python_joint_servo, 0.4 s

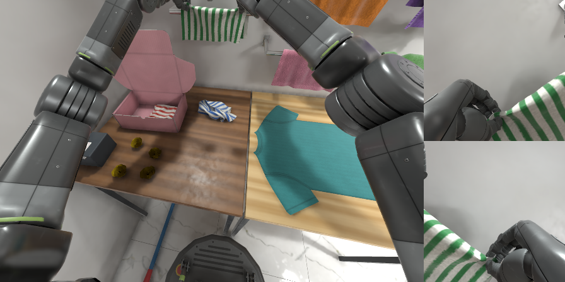R joints 109 1 -73 45 24 -48 56, 815 8 1137, 71 4 -71, 71 4 71, 0, tips 15 41 123, 21 55 125, 4 54 124, -12 52 122, -27 52 109. L joints 100 23 -51 53 45 -40 16, 827 198 1138, 69 -14 -71, -69 14 -71, 0, tips 16 -45 123, 21 -59 124, 4 -58 125, -13 -59 121, -28 -58 110. Torso joints 178. Base. Head 8 42. Camera 162 13 1251, 61 10 -79, 14 -99 -2
right.servo_j([1.907, 0.012, -1.270, 0.777, 0.420, -0.843, 0.978])
right.gripper.move(0.000)
right.move_thumb(0.015, 0.041, 0.123)
right.move_index(0.021, 0.055, 0.125)
right.move_middle(0.004, 0.054, 0.124)
right.move_ring(-0.012, 0.052, 0.122)
right.move_little(-0.027, 0.052, 0.109)
left.servo_j([1.738, 0.407, -0.886, 0.932, 0.794, -0.694, 0.278])
left.gripper.move(0.000)
left.move_thumb(0.016, -0.045, 0.123)
left.move_index(0.021, -0.059, 0.124)
left.move_middle(0.004, -0.058, 0.125)
left.move_ring(-0.013, -0.059, 0.121)
left.move_little(-0.028, -0.058, 0.110)
torso.move(0.178)
base.move(0.000, 0.000, 0.000)
head.move(0.140, 0.735)

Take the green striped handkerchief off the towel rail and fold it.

right.servo_j([1.921, 0.007, -1.262, 0.767, 0.435, -0.847, 0.959])
right.move_thumb(0.015, 0.045, 0.122)
right.move_index(0.021, 0.051, 0.124)
right.move_middle(0.004, 0.054, 0.125)
left.servo_j([1.755, 0.403, -0.883, 0.925, 0.802, -0.708, 0.271])
left.move_thumb(0.015, -0.047, 0.122)
left.move_index(0.021, -0.058, 0.124)
